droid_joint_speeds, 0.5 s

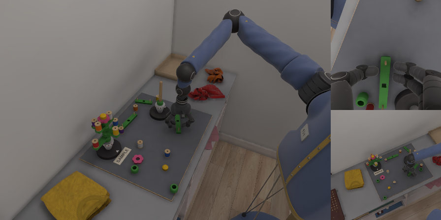R joints 110 52 -123 119 -69 2 143, 646 -322 45, 1 0 -100, 98 20 1, 32, tips 0 -28 159, 15 27 160, -15 27 160. Torso joints 624. Base. Camera 595 651 987, 10 -75 -65, -98 -17 4

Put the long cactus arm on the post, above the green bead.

[-0.07, 0.00, -0.01, -0.02, 0.04, -0.06, -0.02, 0.79, 0.000, 0.000, 0.000, 0.000, 0.000, 0.000, 0.000, 0.000, 0.000, 0.000, 0.000, 0.000, 0.000]
